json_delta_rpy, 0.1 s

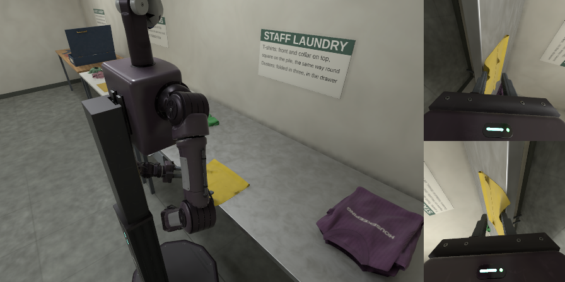R 232 -75 837, 89 34 -31, -33 0 -94, 32. L 234 154 837, 88 -35 -31, 33 0 94, 33. Base. Camera -244 -774 1693, 49 69 -54, 80 -60 -4

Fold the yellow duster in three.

{"right": {"position": {"x": 2.3, "y": 0.1, "z": -0.3}, "rotation": {"roll": -0.2, "pitch": 0.9, "yaw": -0.1}}, "left": {"position": {"x": 2.5, "y": 0.2, "z": 0.4}, "rotation": {"roll": 0.0, "pitch": 1.0, "yaw": -0.1}}}
